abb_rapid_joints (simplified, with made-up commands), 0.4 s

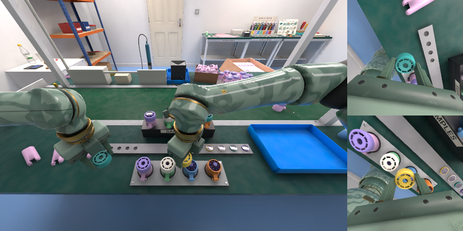R joints 120 20 -100 117 -109 95 -166, 421 -36 102, -2 0 -100, 80 -60 -1, 50. L joints 134 59 -117 133 125 -93 154, 419 235 101, 0 0 -100, 82 -57 0, 50. Torso joints 169. Base. Head 0 42. Camera 232 -2 456, 74 0 -67, 0 -100 0
T_ROB_R: MoveAbsJ [120.3,19.7,-100.1,117.2,-109.3,95.3,-166.2], v10, fine, tool0;
T_ROB_R: g_MoveTo 49.9;
T_ROB_L: MoveAbsJ [133.8,58.5,-117.1,133.2,124.9,-92.8,153.7], v10, fine, tool0;
T_ROB_L: g_MoveTo 50.0;
Set_torso [168.6];
Set_base [0.0,0.0,0.0];
Set_head [0.1,42.0];

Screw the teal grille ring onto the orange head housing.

T_ROB_R: MoveAbsJ [120.3,19.4,-100.1,116.9,-109.3,95.4,-166.1], v100, fine, tool0;
T_ROB_R: g_MoveTo 44.3;
T_ROB_L: MoveAbsJ [133.7,59.0,-117.1,133.2,124.8,-92.8,153.4], v100, fine, tool0;
T_ROB_L: g_MoveTo 44.3;
Set_base [0.1,-32.2,-0.1];
Set_head [0.2,42.0];
